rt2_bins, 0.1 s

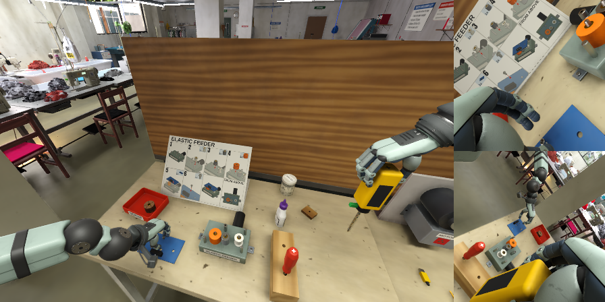R 472 -252 405, 0 0 -100, -4 100 0, 35, tips 15 10 105, 20 57 105, 5 58 105, -9 58 102. L 432 284 88, 9 -2 -100, -99 12 -9, 28, tips 13 -19 104, 20 -60 105, 6 -60 105, -8 -34 55. Base. Camera 142 15 674, 81 14 -56, 17 -99 0

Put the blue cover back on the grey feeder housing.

0 128 128 128 128 128 128 191 128 128 128 128 128 128 128 128 128 128 128 128 125 135 119 128 128 128 163 128 129 128 128 126 128 128 128 128 128 128 128 128 128 128
